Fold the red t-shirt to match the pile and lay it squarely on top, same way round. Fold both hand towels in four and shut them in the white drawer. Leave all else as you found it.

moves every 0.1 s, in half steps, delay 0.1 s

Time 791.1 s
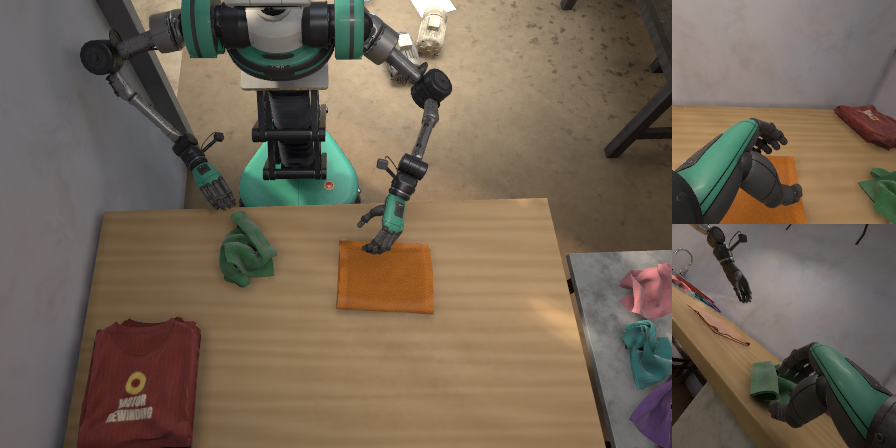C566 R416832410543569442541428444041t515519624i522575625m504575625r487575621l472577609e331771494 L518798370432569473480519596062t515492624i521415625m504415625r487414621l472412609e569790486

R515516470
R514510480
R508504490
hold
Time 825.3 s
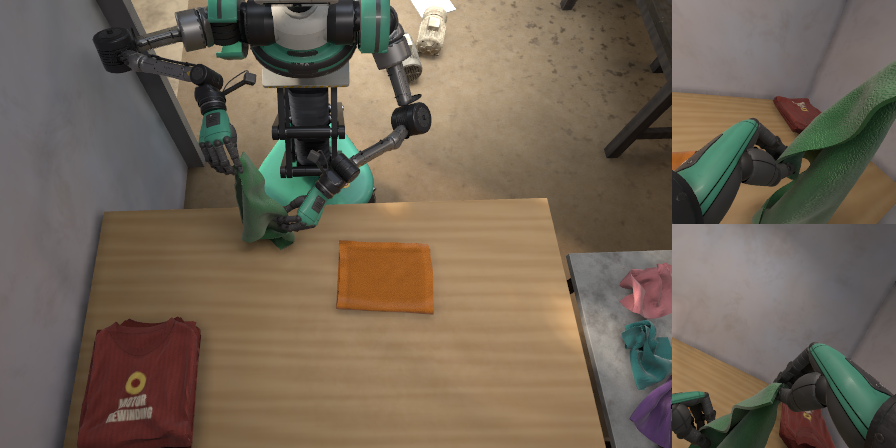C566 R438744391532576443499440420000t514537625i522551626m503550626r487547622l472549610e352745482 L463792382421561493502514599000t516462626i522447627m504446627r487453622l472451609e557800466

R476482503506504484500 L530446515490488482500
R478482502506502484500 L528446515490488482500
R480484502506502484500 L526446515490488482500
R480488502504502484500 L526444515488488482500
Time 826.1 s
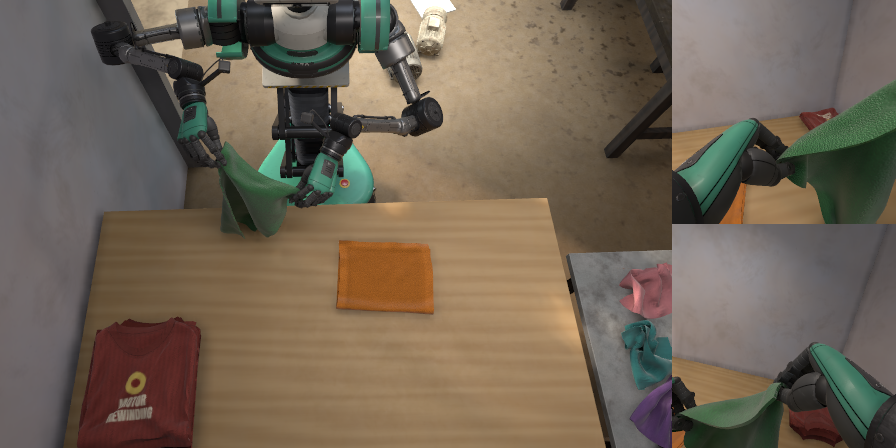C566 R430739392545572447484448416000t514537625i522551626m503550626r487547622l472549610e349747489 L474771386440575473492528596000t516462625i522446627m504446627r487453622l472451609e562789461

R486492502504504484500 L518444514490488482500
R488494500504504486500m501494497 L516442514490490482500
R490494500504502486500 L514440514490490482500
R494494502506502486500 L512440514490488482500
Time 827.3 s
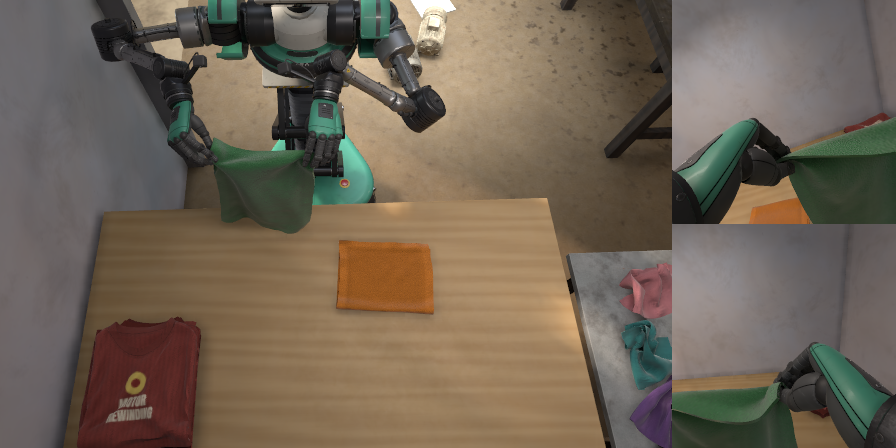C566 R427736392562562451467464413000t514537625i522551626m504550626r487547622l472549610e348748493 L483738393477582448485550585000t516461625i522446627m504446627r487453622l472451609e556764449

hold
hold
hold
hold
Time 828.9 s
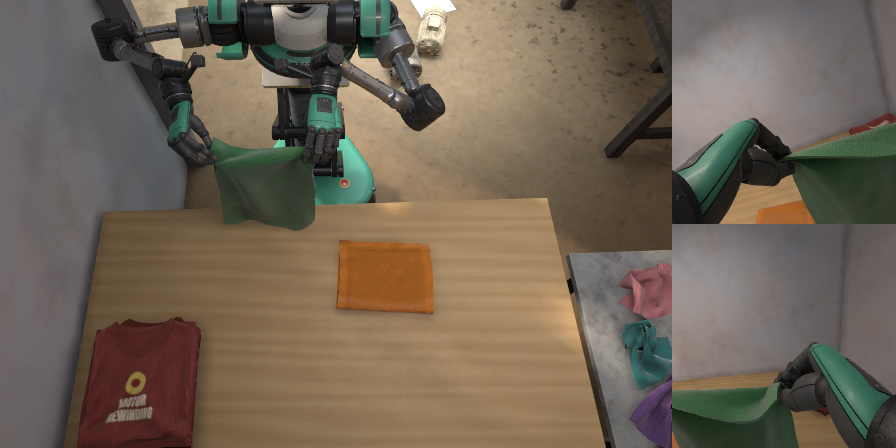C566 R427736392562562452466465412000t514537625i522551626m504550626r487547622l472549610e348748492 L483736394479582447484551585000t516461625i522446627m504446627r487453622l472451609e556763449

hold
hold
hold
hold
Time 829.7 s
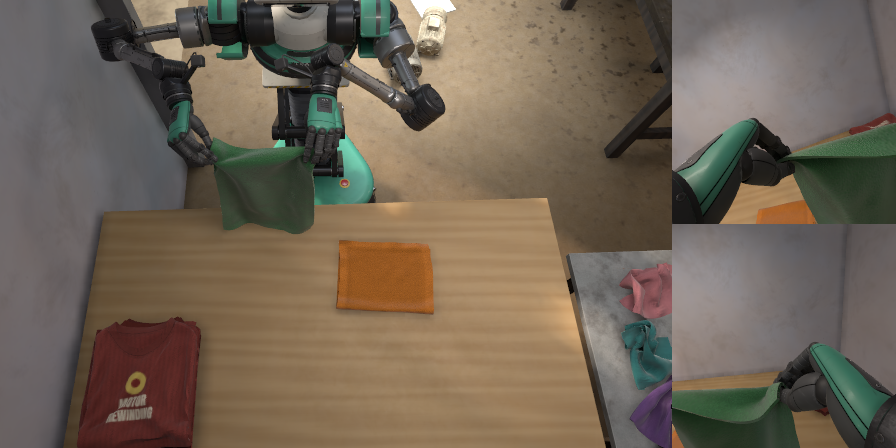C566 R427736392562562452466465412000t514537625i522551626m504550626r487547622l472549610e348748492 L483736394479582447485551585000t516461625i522446627m504446627r487453622l472451609e556763449

hold
hold
hold
hold
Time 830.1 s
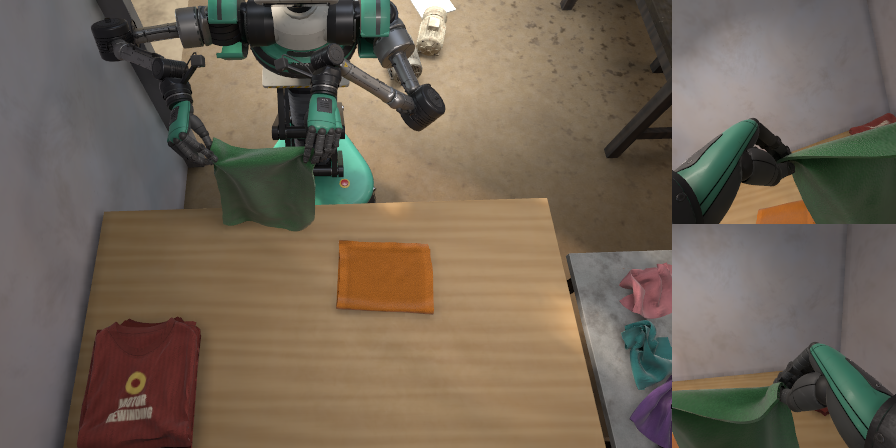C566 R427736392562562452466465412000t514537625i522551626m504550626r487547622l472549610e348748492 L483736394479582447485551585000t516461625i522446627m504446627r487453622l472451609e556763449

hold
hold
hold
hold
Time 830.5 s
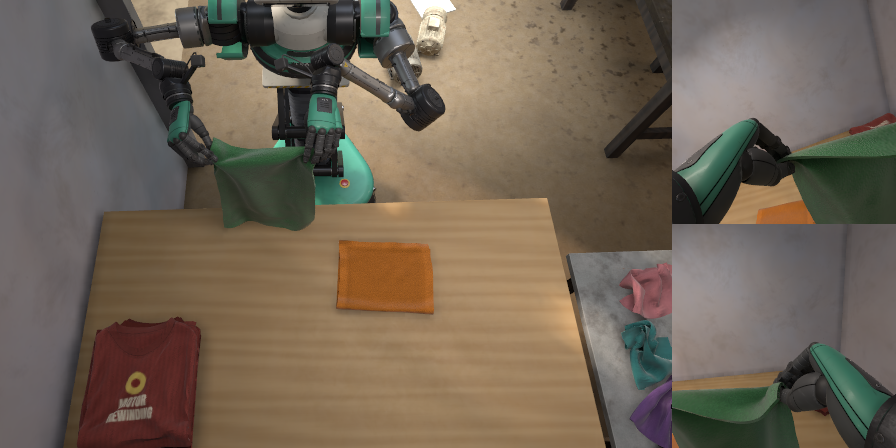C566 R427736392562562452466465412000t514537625i522551626m504550626r487547622l472549610e348748492 L483736394479582447484551585000t516461625i522446627m504446627r487453622l472451609e556763449

hold
hold
hold
hold
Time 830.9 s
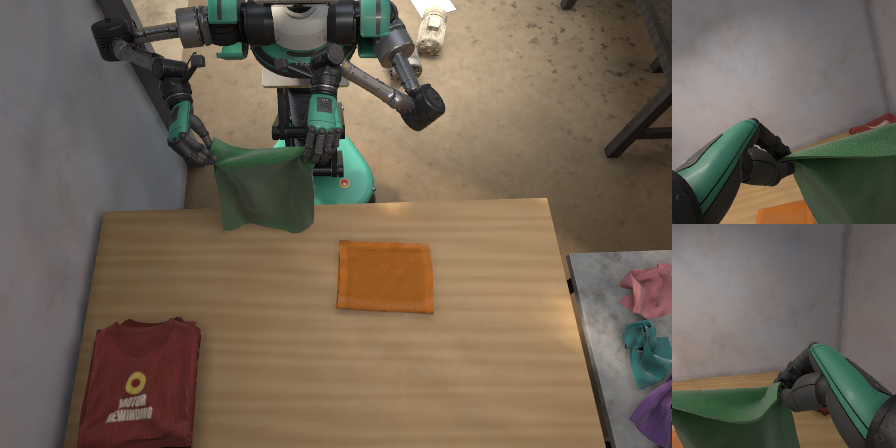C566 R427736392562562452466465412000t514537625i522551626m504550626r487547622l472549610e348748492 L483736394479582447485551585000t516461625i522446627m504446627r487453622l472451609e556763449

R500500502502498494500 L500498500498500498500
R498500500502494488500 L500498500498500496500
R496502500504490482500 L500496502500500494500
R496502498506488478500 L498494502500500494500
R496502500509488476500 L498494500500500494500
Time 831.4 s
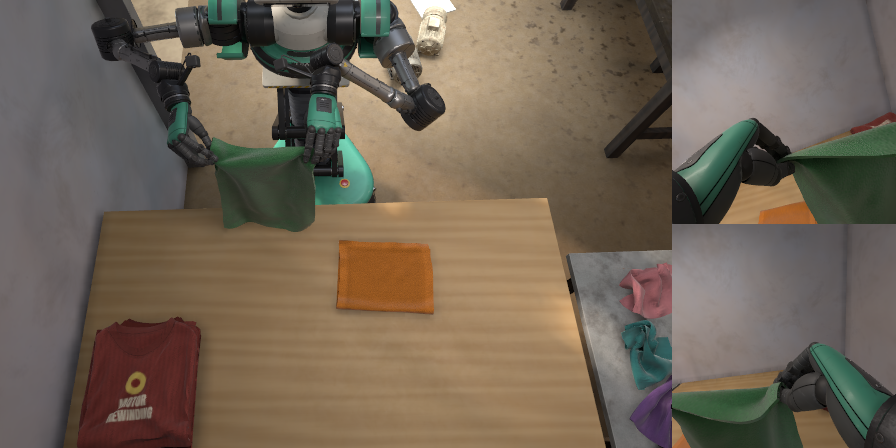C566 R427737392569557456468470410000t514537625i522551626m504550626r487547622l472549610e347749494 L483736394481583447486551585000t516461625i522446627m504446627r487453622l472451609e555762448

R498502500509488476500 L500496500500500494500
R498502500507488476500 L500496500500500492500
R498502498507486474500 L500494502500500492500
R496502498507486474500 L500494500500500492500
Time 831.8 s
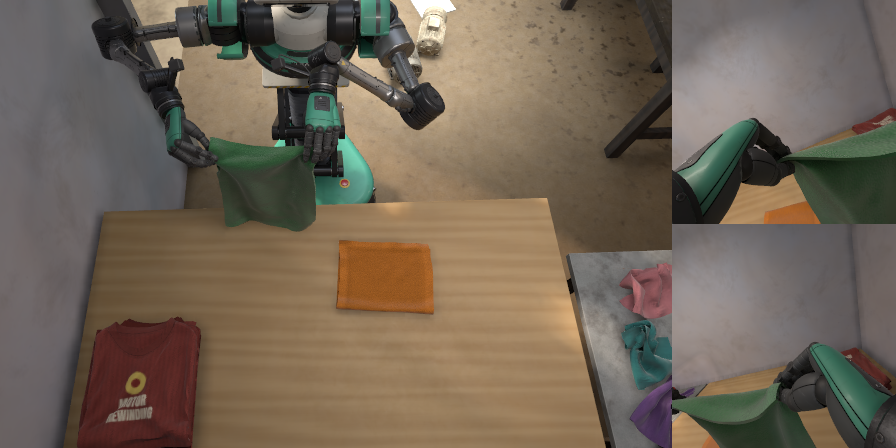C566 R427737392581546465471480406000t514537625i522551626m504550626r487547622l472549610e347750497 L483735393485583447489552585000t516461625i522446627m504446627r487453622l472451609e554760448

R496502498507486474500 L500494500500500492500
R498502498507488476500 L500496500498500492500
R498504498509488476500 L500494502498500494500
R498504500509486476500 L500494502500500494500
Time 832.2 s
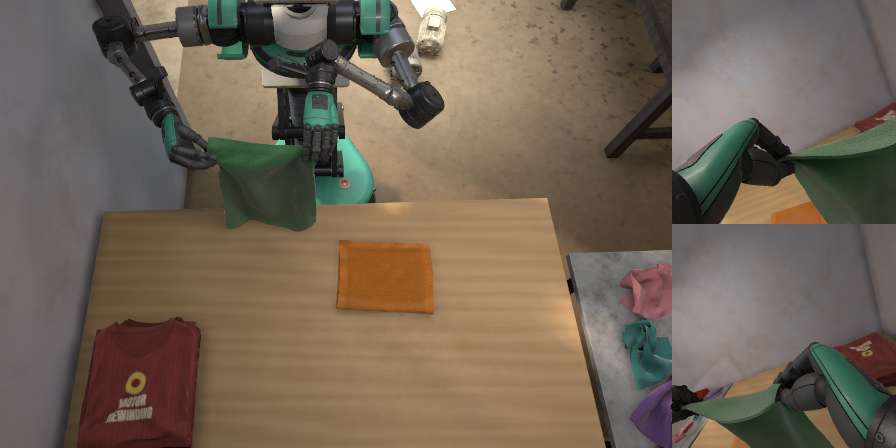C566 R426737392591533474477489403000t514537625i522551626m504550626r487547622l472549610e347752497 L483734393490584446491553584000t516461625i522446627m504446627r487453622l472451609e554759447

R498502500507486476500 L498494502500500494500
R498502500506490478500 L498496500500500494500
R498500500504492484500 L500498500500500496500
R500500500
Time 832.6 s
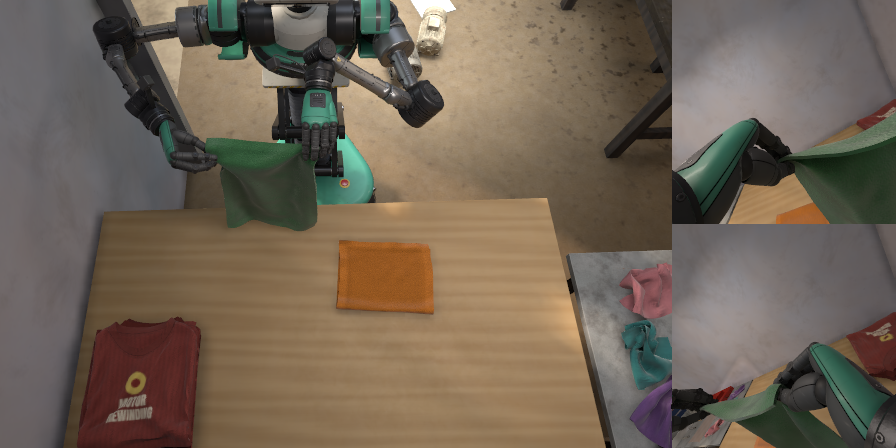C566 R426737392597519483483497401000t514537625i522551626m504550626r487547622l472549610e347753497 L483733393493584447493553585000t516461625i522446627m504446627r487453622l472451609e553757447

R502498500500498496500
hold
hold
hold
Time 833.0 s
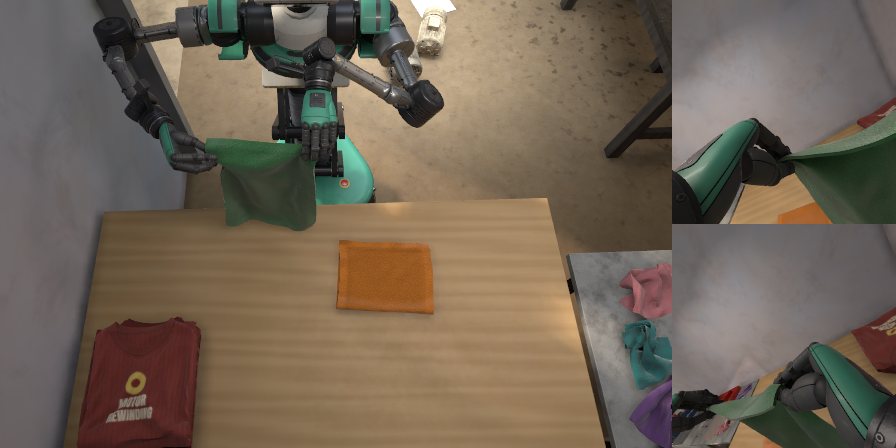C566 R426737392597516485485497401000t514537625i522551626m504550626r487547622l472549610e347753497 L483733394493584447494553585000t516461625i522446627m504446627r487453622l472451609e553757447

hold
R500500500
hold
hold
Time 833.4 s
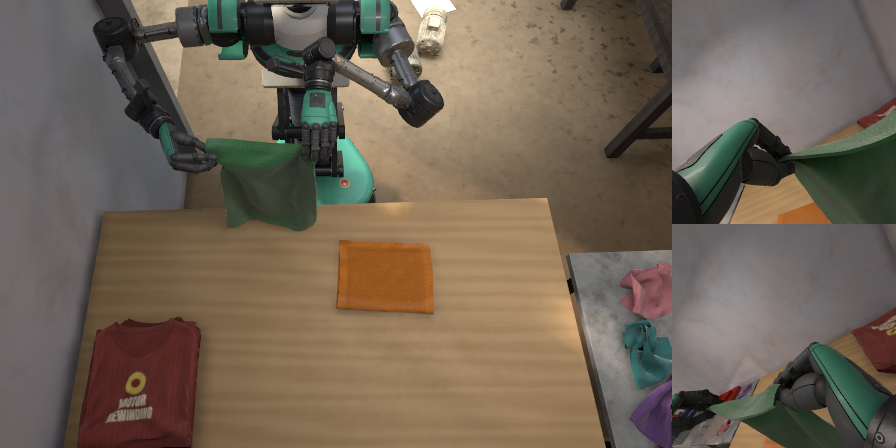C566 R426737392597517485485497401000t514537625i522551626m504550626r487547622l472549610e347753497 L483733394493584447494553585000t516461625i522446627m504446627r487453622l472451609e553757447

hold
hold
hold
hold
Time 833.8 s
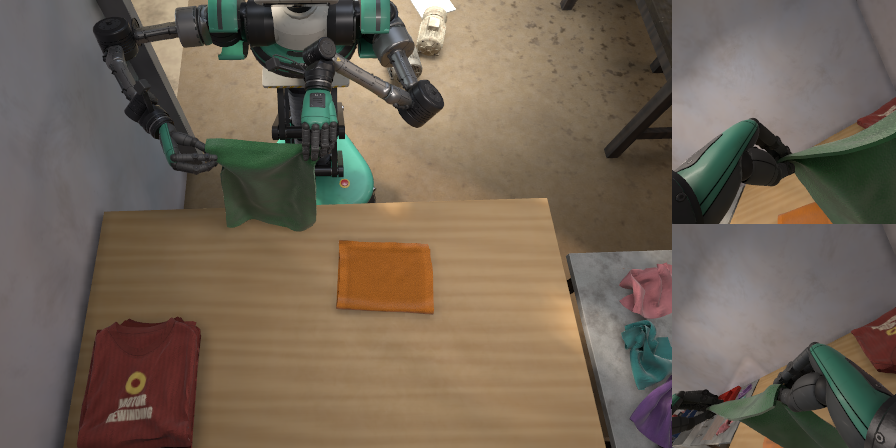C566 R426737392597516485485497401000t514537625i522551626m504550626r487547622l472549610e347753497 L483733394493584447494553585000t516461625i522446627m504446627r487453622l472451609e553757447

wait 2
L500498502500500498500
R498500504500502504500 L500498504498500496500
R498502506500502506500 L500496506498500494500
R498504510498504510500 L502494510496500492500
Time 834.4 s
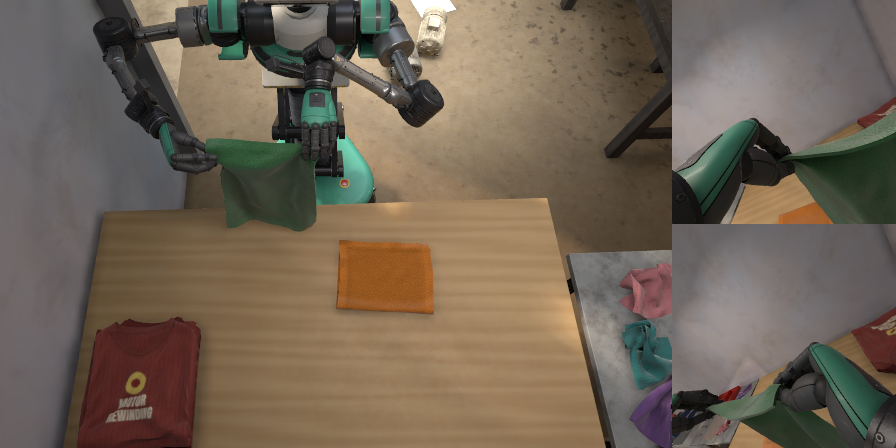C566 R426737393597518484484497401000t514537625i522551626m504550626r487547622l472549610e346753498 L483733394495584446495554584000t516461625i522446627m504446627r487453622l472451609e553756447

R498506512498506512500 L502492512496500490500
R498506514498506512500 L502494514496500488500
R498506514498506512500 L500494514496500486500
R498506516498506514500 L500494514494500486500
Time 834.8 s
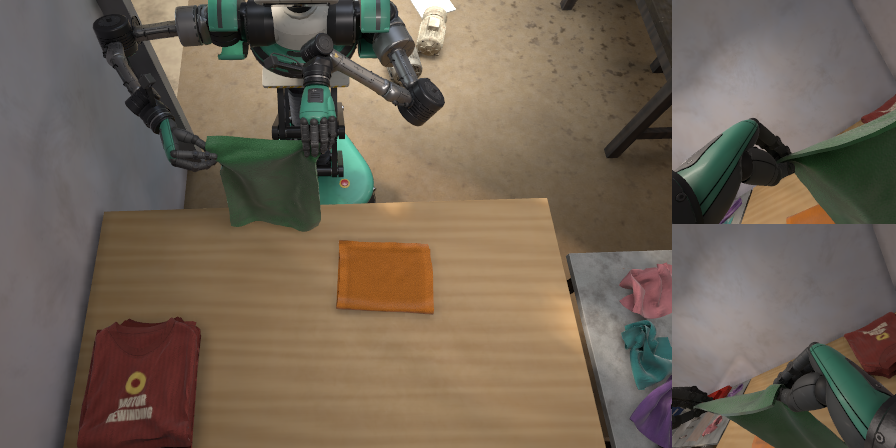C566 R425739395595525480481494402000t514537625i522551626m504550626r487547622l472549610e346752500 L484732396501583444498556583000t516461625i522446627m504446627r487453622l472451609e553754447

R498506514498506514500 L500494514494500488500
R500504512500504510500 L502494512496500490500
R498504508500504508500 L502494508498500492500
hold
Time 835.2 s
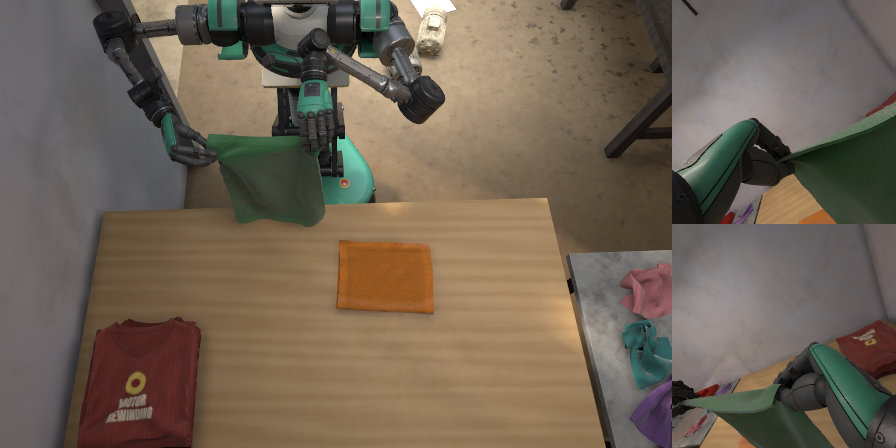C566 R425740397592532477478492403000t514537625i522551626m504550626r487547622l472549610e346752503 L484731398508581442503558581000t516461625i522446627m504446627r487453622l472451609e553752447

hold
hold
hold
hold
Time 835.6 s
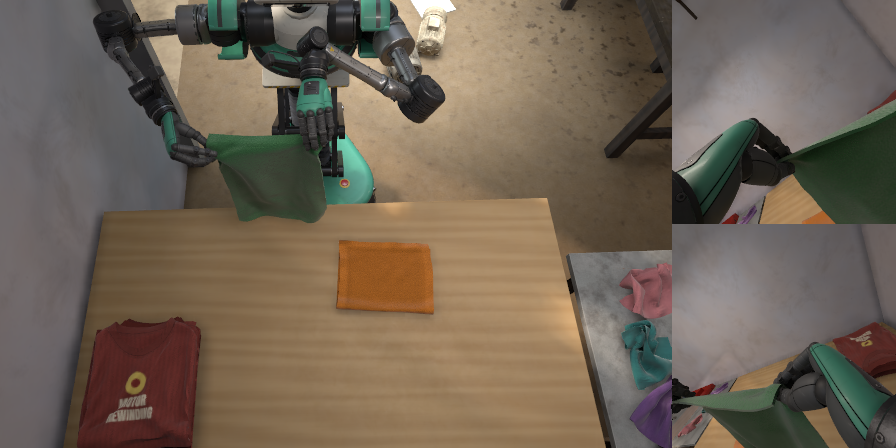C566 R425740397591534476478491403000t514537625i522551626m504550626r487547622l472549610e345752503 L484731399509581441504558581000t516461625i522446627m504446627r487453622l472451609e553752447

hold
hold
hold
hold
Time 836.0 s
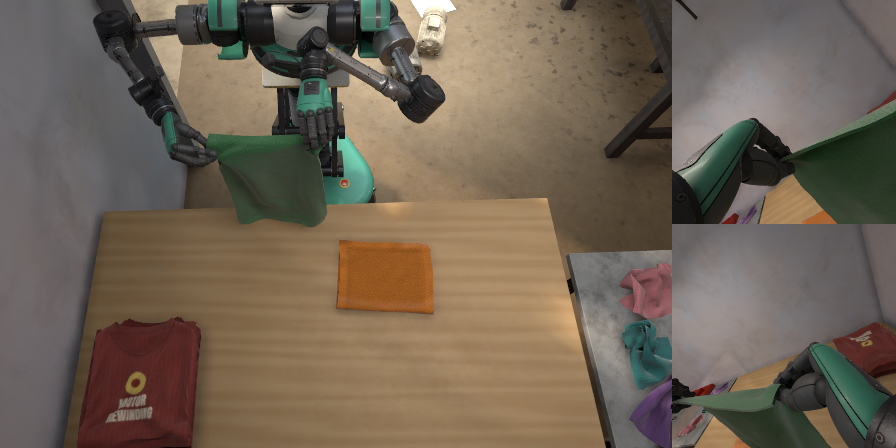C566 R425740397591533476478491403000t514537625i522551626m504550626r487547622l472549610e345752503 L484731399508581441504558581000t516461625i522446627m504446627r487453622l472451609e553752447

hold
hold
B492500500
B477500500
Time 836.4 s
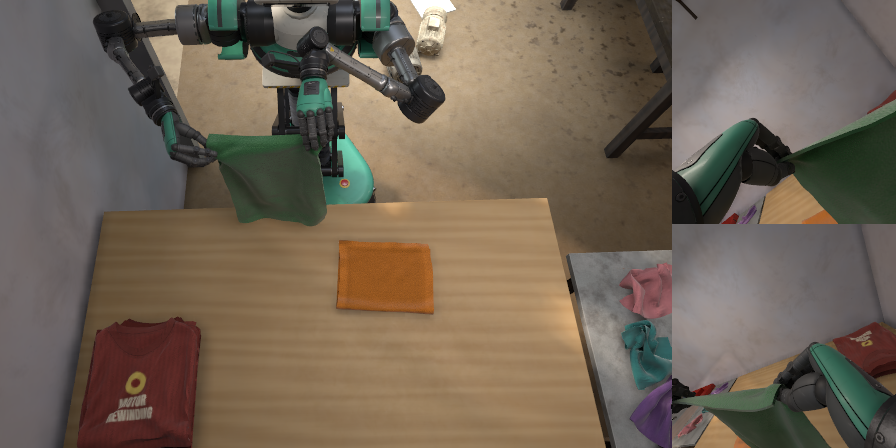C566 R425741397591534476478492403000t514537625i522551626m504550626r487547622l472549610e345752504 L484731398508581442504558581000t516461625i522446627m504446627r487453622l472451609e553752448

B460500501
B448500501
B443499501
B445499500
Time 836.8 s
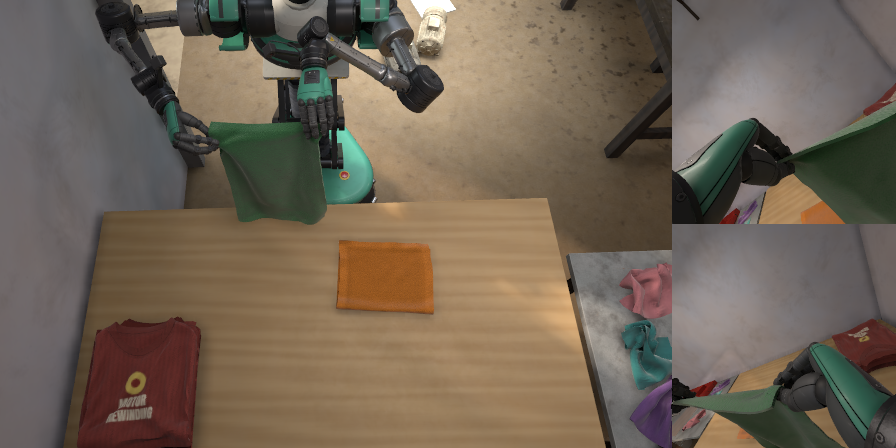C566 R425740417591533476478491403000t514537625i522551626m504550626r487547622l472549610e345752522 L484730418509581441504559581000t516461625i522446627m504446627r487453622l472451609e553752466

B455500501
B471500500
hold
hold
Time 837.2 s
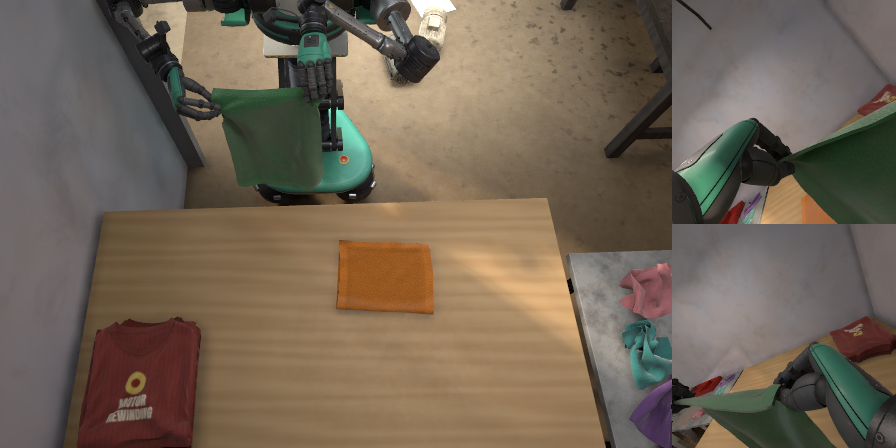C566 R424740431591533476478491403000t514537625i522551626m504550626r487547622l472549610e345752535 L483730433509580441504559581000t516461625i522446627m504446627r487453622l472451609e552752480

hold
R500502494
hold
hold
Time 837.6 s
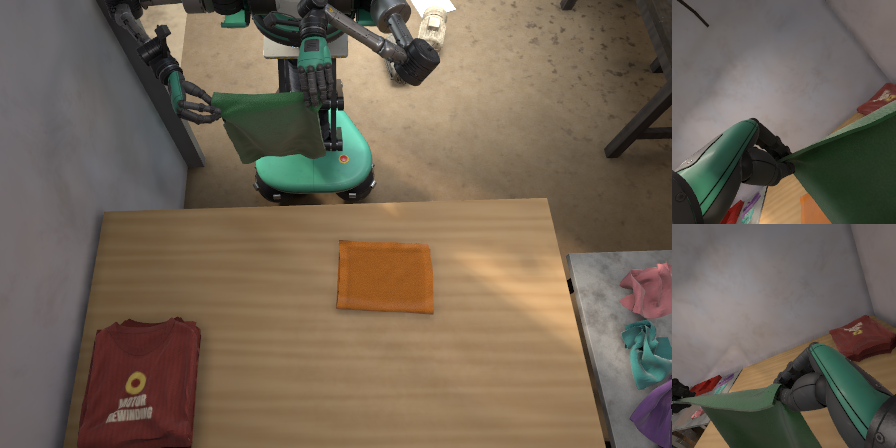C566 R424741428591534476478492403000t514537625i522551626m504550626r487547622l472549610e345752534 L483731429509581442504558581000t516461625i522446627m504446627r487453622l472451609e552752479

hold
hold
hold
hold
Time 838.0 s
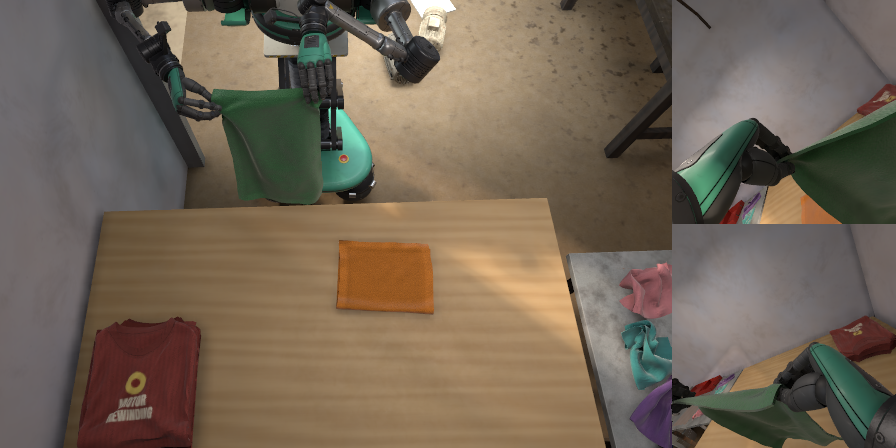C566 R424741429591534476478491403000t514537625i522551626m504550626r487547622l472549610e345752534 L483731430509581442504558581000t516461625i522446627m504446627r487453622l472451609e552752479

hold
hold
hold
hold
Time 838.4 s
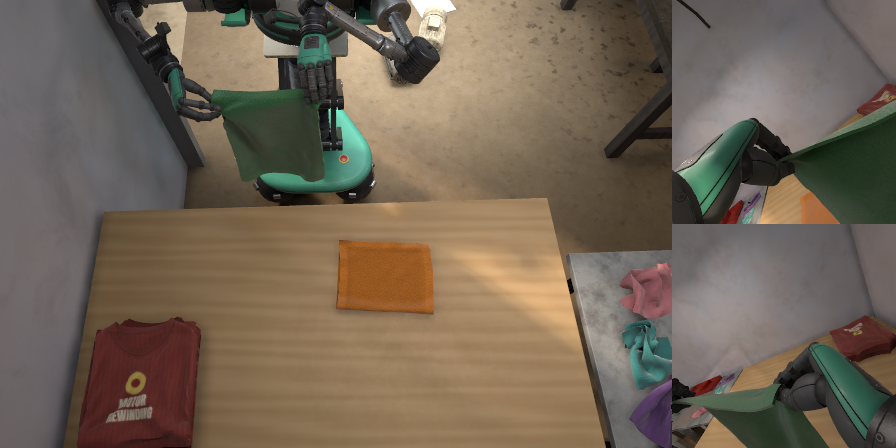C566 R424740429591533476478491403000t514537625i522551626m504550626r487547622l472549610e345752534 L483730431509581441504558581000t516461625i522446627m504446627r487453622l472451609e552752479

hold
hold
hold
hold
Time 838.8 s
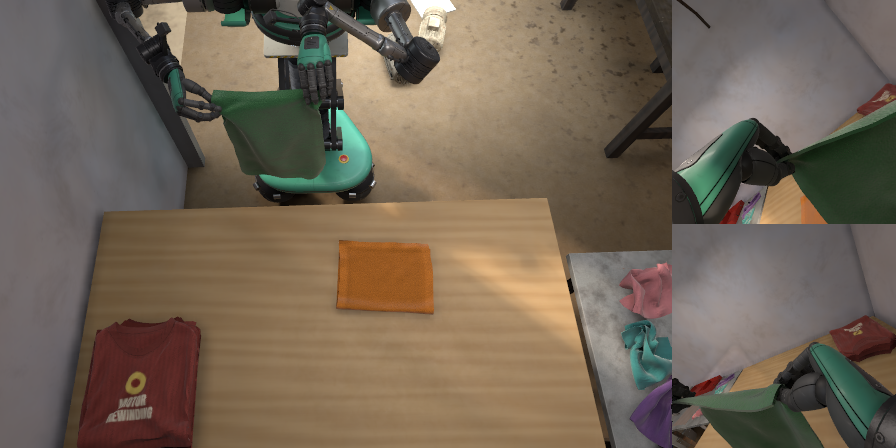C566 R424741429591533476478491403000t514537625i522551626m504550626r487547622l472549610e345752534 L483731430509581442504558581000t516461625i522446627m504446627r487453622l472451609e552752479

hold
hold
hold
hold
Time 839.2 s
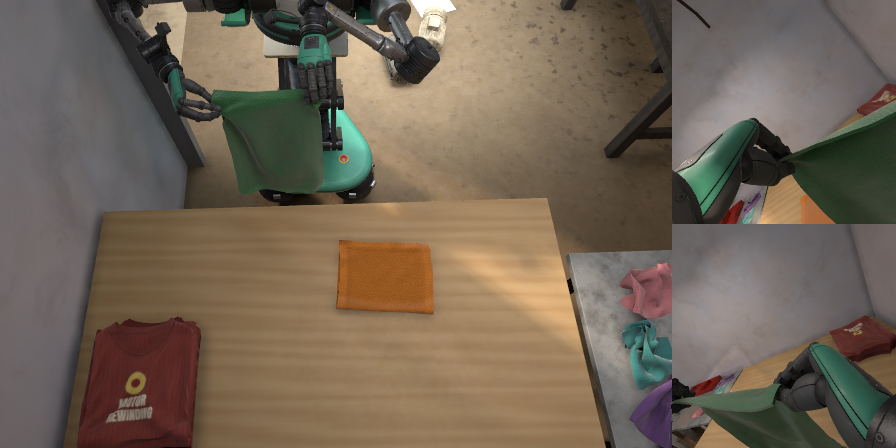C566 R424741429591533476478491403000t514537625i522551626m504550626r487547622l472549610e345752534 L483731430509581442504558581000t516461625i522446627m504446627r487453622l472451609e552752479

hold
hold
hold
hold
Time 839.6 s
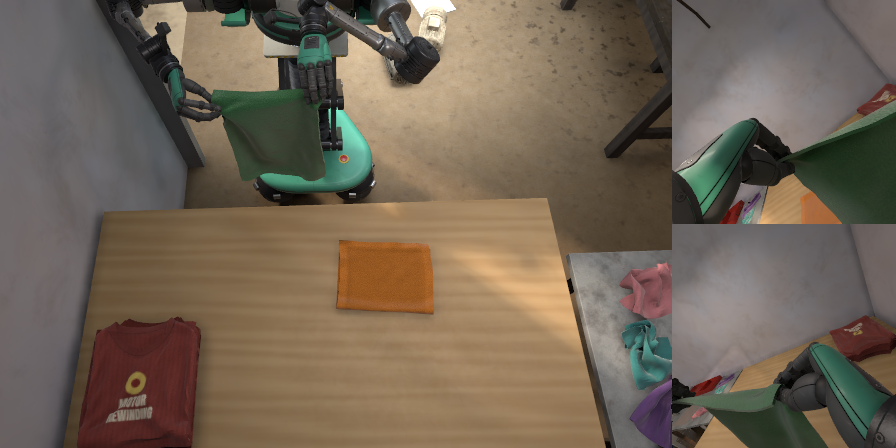C566 R424740429591533476478491403000t514537625i522551626m504550626r487547622l472549610e345752534 L483731430509581442504558581000t516461625i522446627m504446627r487453622l472451609e552752479

hold
hold
hold
hold
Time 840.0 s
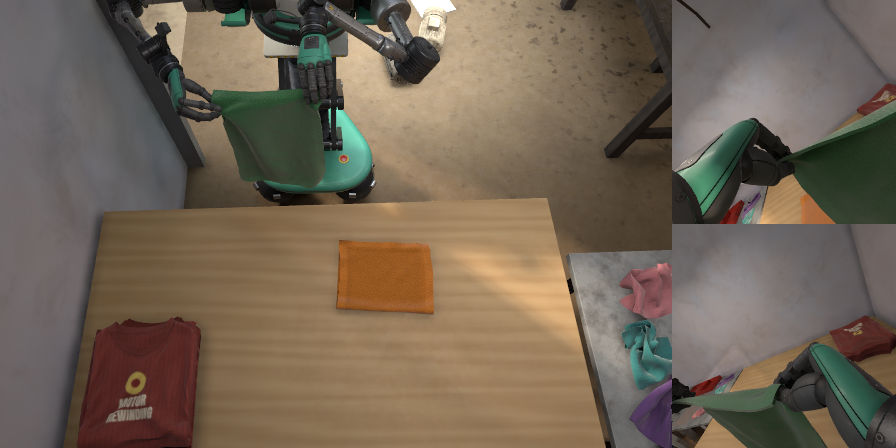C566 R424740429591533476478491403000t514537625i522551626m504550626r487547622l472549610e345752534 L483731430509581442504558581000t516461625i522446627m504446627r487453622l472451609e552752479

hold
hold
hold
hold
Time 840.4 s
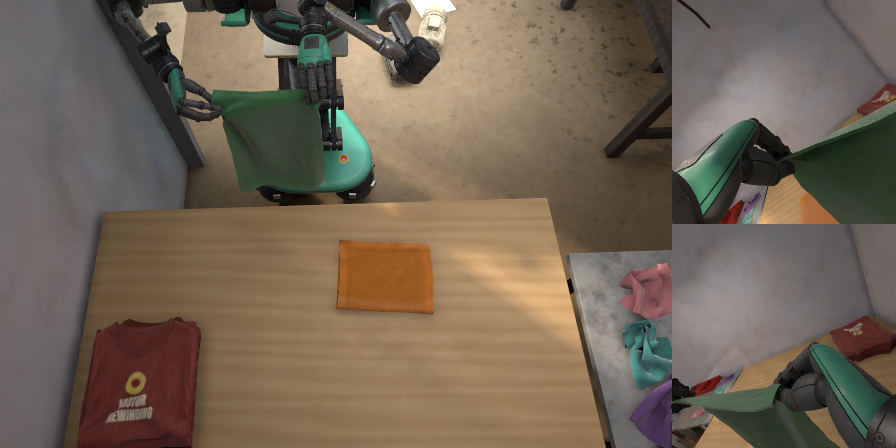C566 R424740429591533476478491403000t514537625i522551626m504550626r487547622l472549610e345752534 L483731430509581442504558581000t516461625i522446627m504446627r487453622l472451609e552752479

hold
hold
hold
hold
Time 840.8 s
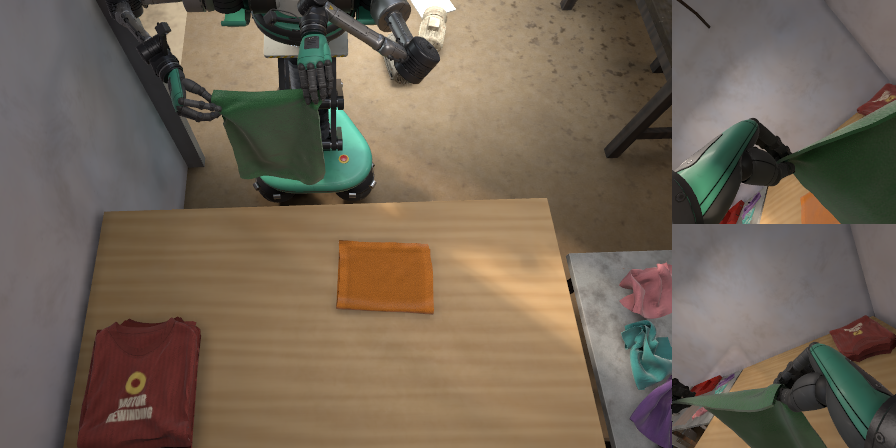C566 R424740429591533476478491403000t514537625i522551626m504550626r487547622l472549610e345752534 L483731430509581442504558581000t516461625i522446627m504446627r487453622l472451609e552752479

hold
hold
hold
hold
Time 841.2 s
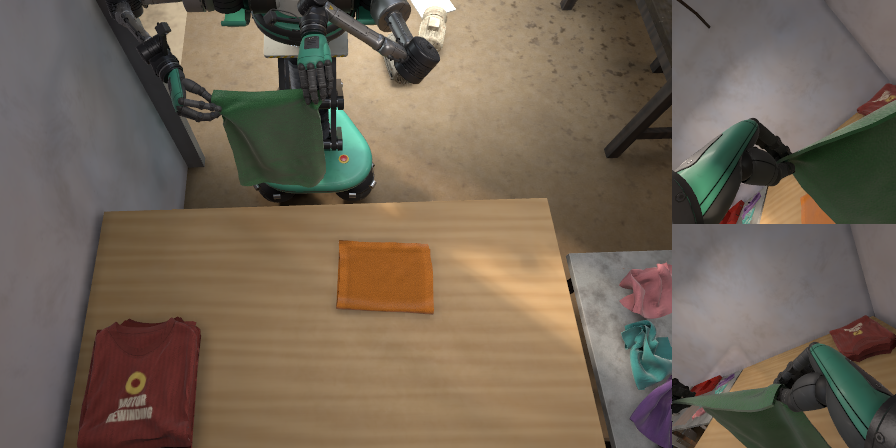C566 R424740429591533476478491403000t514537625i522551626m504550626r487547622l472549610e345752534 L483731430509581442504558581000t516461625i522446627m504446627r487453622l472451609e552752479

R500510502 L500510502
R500522504 L500524504
R498538506 L498540506500500502500
R498548506 L498550506
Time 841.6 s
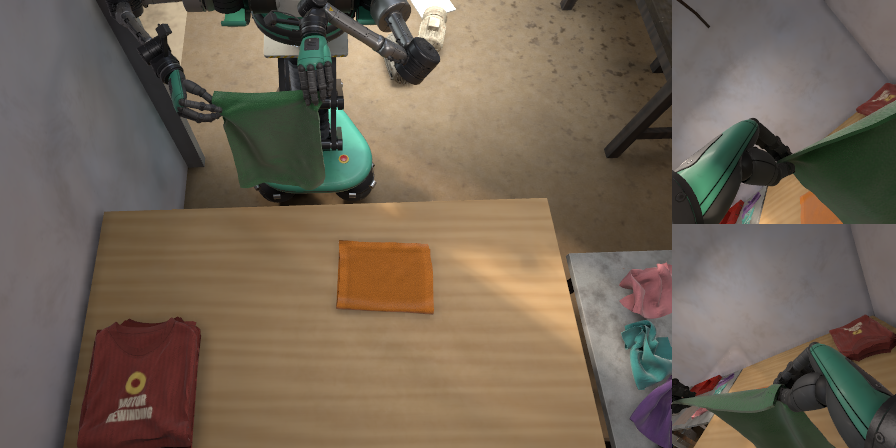C566 R424743429591533476478491403000t514537625i522551626m504550626r487547622l472549610e344753536 L483734431509581441504558581000t516461625i522446627m504446627r487453622l472451609e553755479

R498554506 L496558506500500502500
R498556504 L498558504500500502500
R496556504 L498556504
R498556504 L498558504500500502500
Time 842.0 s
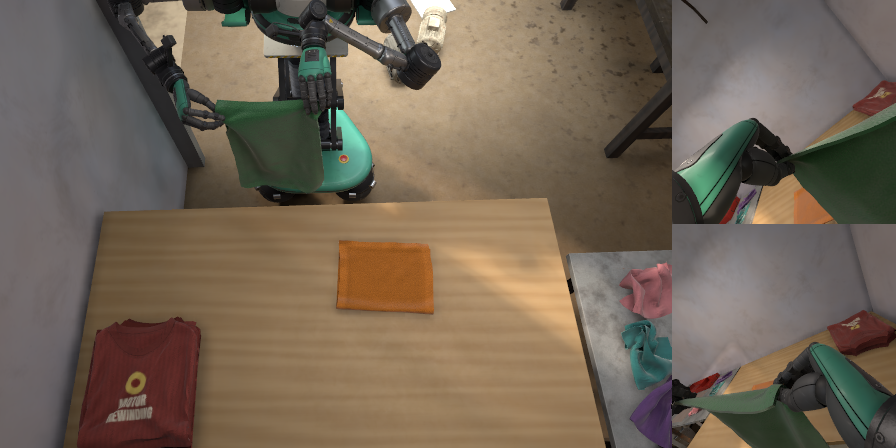C566 R424754430591534476478491403000t514537625i522551626m504550626r487547622l472549610e344753539 L483745432507581441503559581000t516461625i522446627m504446627r487453622l472451609e556762481

R498556502500500498500 L496558502500500502500e516528510
R496554498 L496556498502500504500e514526510
R496548486 L496548488502500504500e512522508
R497540472 L497540474502500504500
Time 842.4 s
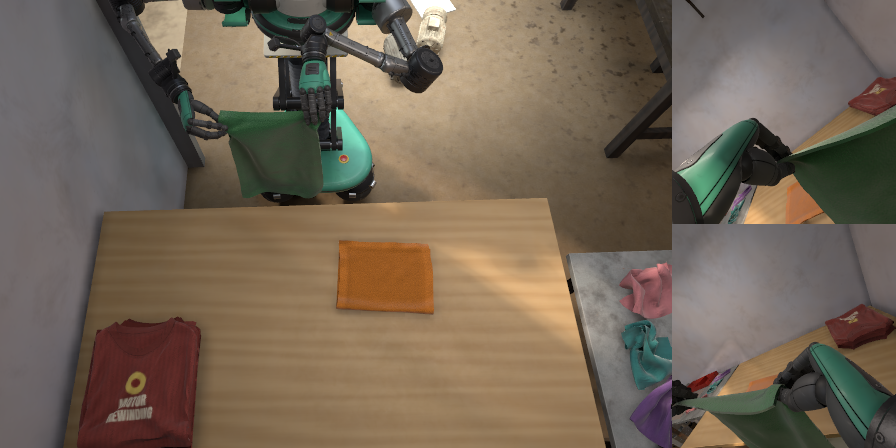C566 R423765431591533476478491403000t514537625i522551626m504550626r487547622l472549610e344754539 L482756432506581442502558581000t516461625i522446627m504446627r487453622l472451609e558767483

R499526458 L499528456502500504500
R499516448 L499516446502500504500
R499510444 L501510442502500504500
R497508442 L499508444
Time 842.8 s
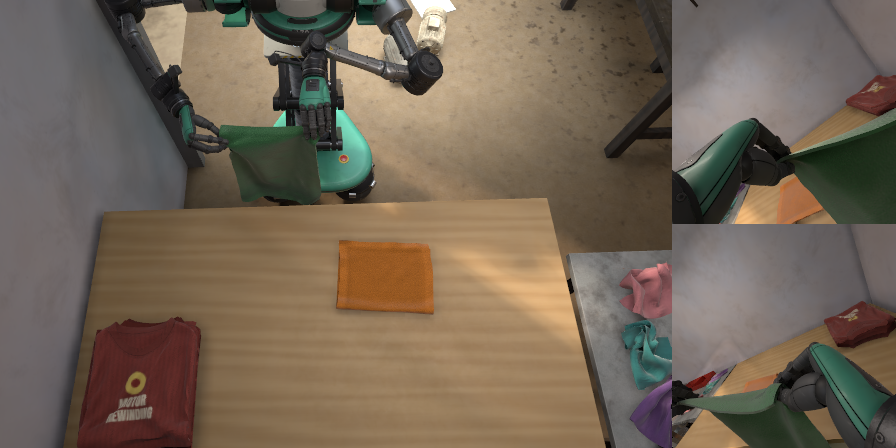C566 R423771422591533476478491403000t514537625i522551626m504550626r487547622l472549610e345756530 L481762423504582443500557582000t516461625i522446627m504446627r487453622l472451609e558770483

R497506442 L499508444502500504500
R499506442 L499508442e492496496
R499510442 L501510442
R499510442e519512452 L501510444500500502500
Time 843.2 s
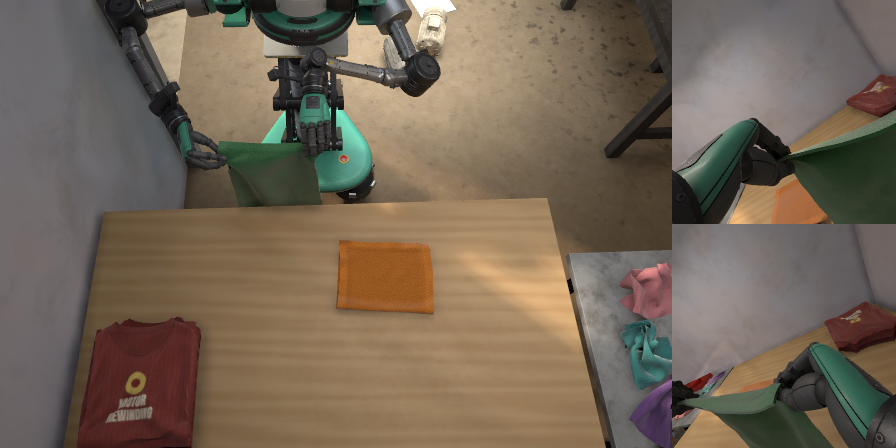C566 R423773409591533476478491403000t514537625i522551626m504550626r487547622l472549610e348759520 L481764410502583444499556583000t516461625i522446627m504446627r487453622l472451609e556770482

R499514444e519510456 L499514446
R499514446498502500500 L499516446500500502500
R499522448498502502500 L499522446500500502500
R499524448498504502500 L499524448
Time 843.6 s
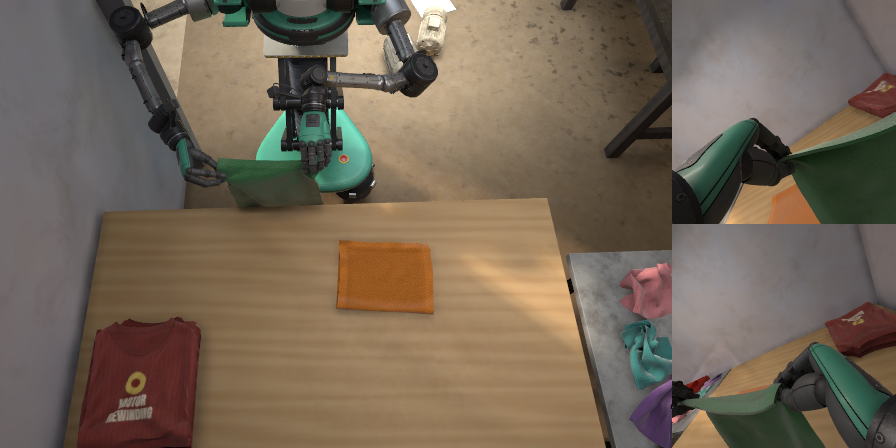C566 R423776399591533476478491403000t514537625i522551626m504550626r487547622l472549610e353762511 L481767400502583444498556583000t516461625i522446627m504446627r487453622l472451609e553770481

R499528450 L499528450
R499528452 L499530452
R499530452500502502500 L499532454
R499530452498504502500 L501532454
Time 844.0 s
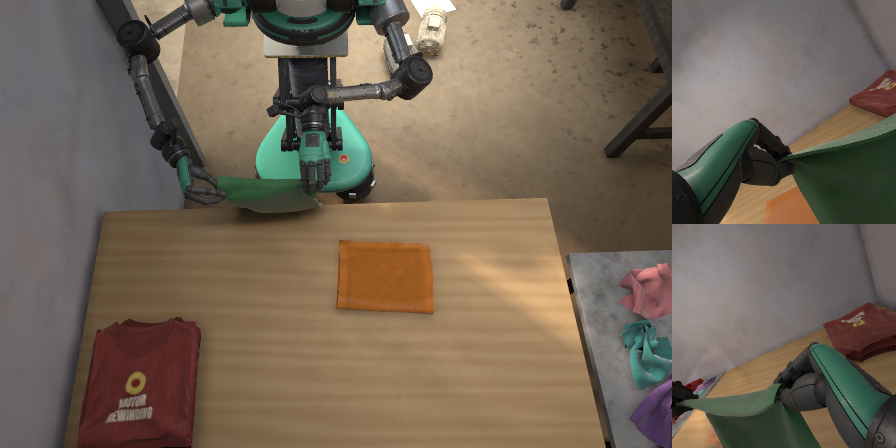C566 R423781389591534475477491403000t514537625i522551626m504550626r487547622l472549610e358767504 L481773390501583445498555583000t516461625i522446627m504446627r487453622l472451609e550772481

R501534454 L501534454e486502496
R501534454498504502500 L499536456
R501536456 L499536456
R499534456 L499536458
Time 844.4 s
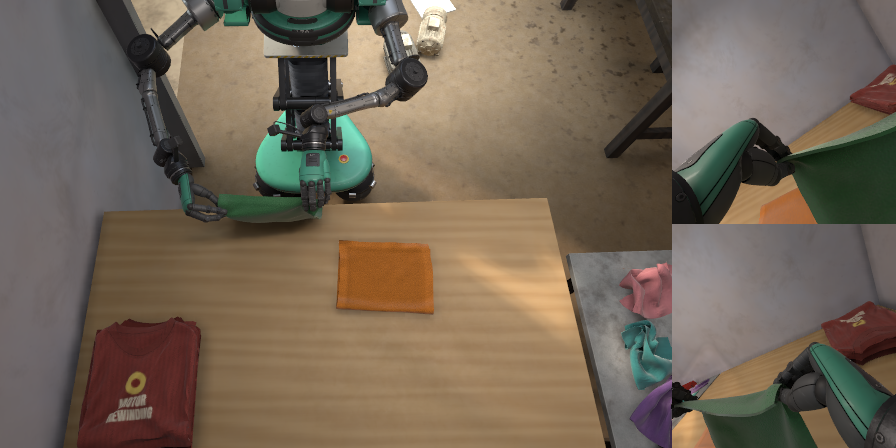C566 R422788380590535473475489404000t514537625i522551626m504550626r487547622l472549610e365773497 L481780381501583444498556583000t516461625i522446627m504446627r487453622l472451609e546773480

R499536456498502502500 L501538456
R501534458 L499538460
R501530466 L501532466
R501520474500504500500 L501522476
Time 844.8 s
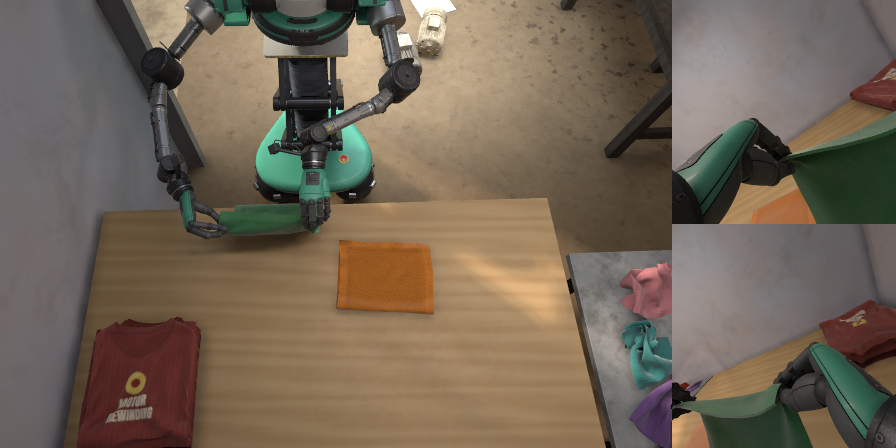C566 R422796371589536472475488404000t514537625i522551626m504550626r487547622l472549610e375778490 L481788373501583445498555583000t516461625i522446627m504446627r487453622l472451609e541775479

R500510488 L500510488
R500502496
hold
hold
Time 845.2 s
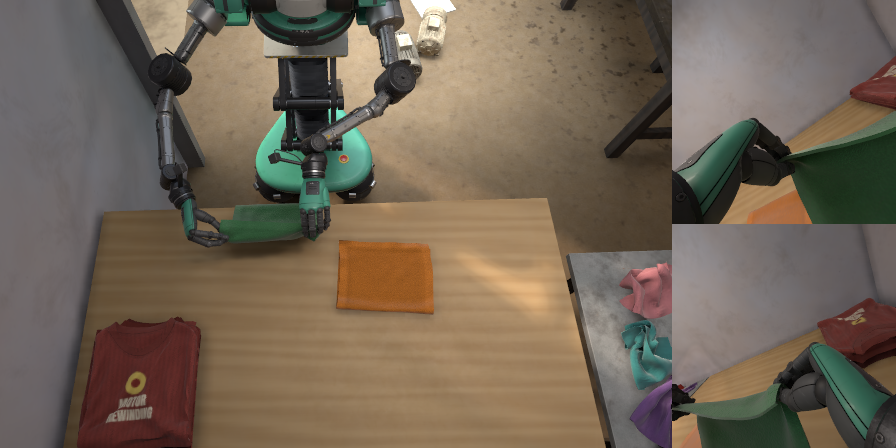C566 R422798369589536471473489404000t514537625i522551626m504550626r487547622l472549610e377779489 L481790370501583444499556583000t516461625i522446627m504446627r487453622l472451609e540775479

L502500500
hold
hold
hold
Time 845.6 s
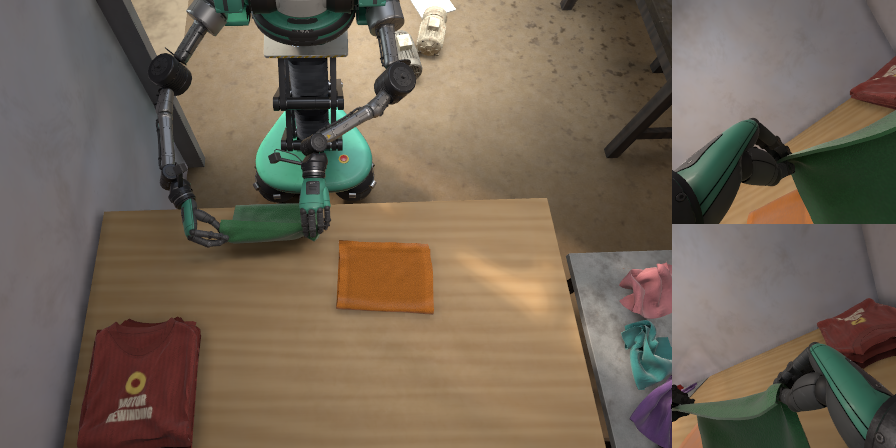C566 R422798369589536471473489404000t514537625i522551626m504550626r487547622l472549610e377779489 L481790370501583444498556583000t516461625i522446627m504446627r487453622l472451609e540775479

hold
hold
hold
hold
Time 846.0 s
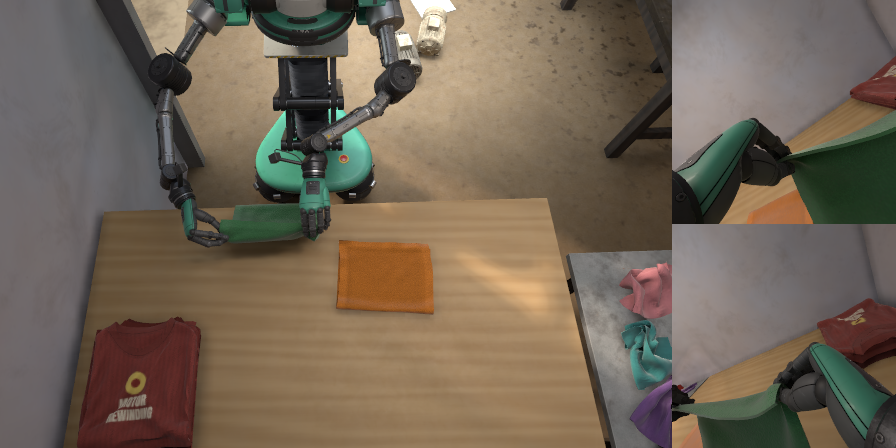C566 R422798369589536471473489404000t514537625i522551626m504550626r487547622l472549610e377779489 L481790370501583444498556583000t516461625i522446627m504446627r487453622l472451609e540775479

hold
hold
hold
hold
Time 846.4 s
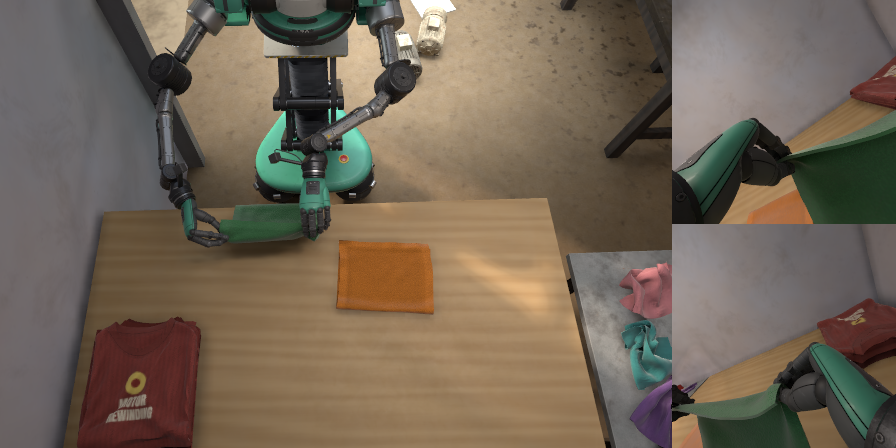C566 R422798369589536471473489404000t514537625i522551626m504550626r487547622l472549610e377779489 L481790370501583444498556583000t516461625i522446627m504446627r487453622l472451609e540775479

hold
hold
B501500500
B506500500
B512500500
